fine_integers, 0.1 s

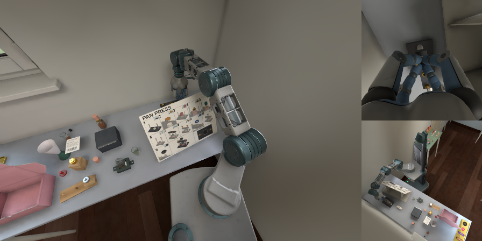R 652 101 931, -8 0 -100, -78 62 6, 8, tips 0 -14 157, 14 0 156, 0 13 156, -13 0 157. Base. Head -6 54. Camera 12 156 1554, 58 -6 -81, -10 -100 0
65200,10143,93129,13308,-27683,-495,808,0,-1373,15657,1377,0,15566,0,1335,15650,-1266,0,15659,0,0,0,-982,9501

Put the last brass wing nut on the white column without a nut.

65184,10162,92327,13307,-27685,-491,0,0,-837,15401,914,-200,15302,0,1007,15521,-469,-200,15199,-1,0,2,-982,9499
